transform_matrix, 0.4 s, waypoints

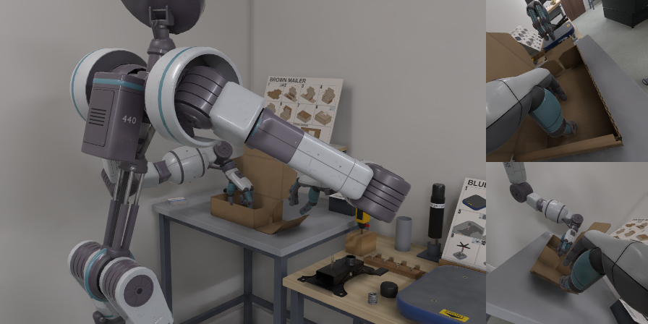R 641 -12 110, 2 50 -87, 1 87 50, 27, tips 21 34 154, 30 81 155, 6 81 154. L 649 295 23, 0 -1 -100, -17 98 -1, 38, tips 21 -17 153, 21 -98 155, 8 -54 93. Base. Camera -732 -1121 637, 69 70 -21, 71 -70 0
right matrix: -1.000 0.014 0.020 0.641 0.022 0.867 0.498 -0.012 -0.010 0.498 -0.867 0.110; gripper: 0.027; thumb: 0.021 0.034 0.154; index: 0.030 0.081 0.155; middle: 0.006 0.081 0.154
left matrix: -0.985 -0.172 0.002 0.649 -0.172 0.985 -0.007 0.295 -0.001 -0.007 -1.000 0.023; gripper: 0.038; thumb: 0.021 -0.017 0.153; index: 0.021 -0.098 0.155; middle: 0.008 -0.054 0.093
base: 0.000 0.000 0.000

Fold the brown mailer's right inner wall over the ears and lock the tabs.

right matrix: -1.000 0.022 0.014 0.642 0.026 0.849 0.528 -0.019 0.000 0.529 -0.849 0.106; gripper: 0.026; thumb: 0.022 0.035 0.153; middle: 0.006 0.081 0.155
left matrix: -0.987 -0.161 -0.006 0.648 -0.161 0.987 -0.006 0.295 0.007 -0.005 -1.000 0.011; thumb: 0.022 -0.019 0.153
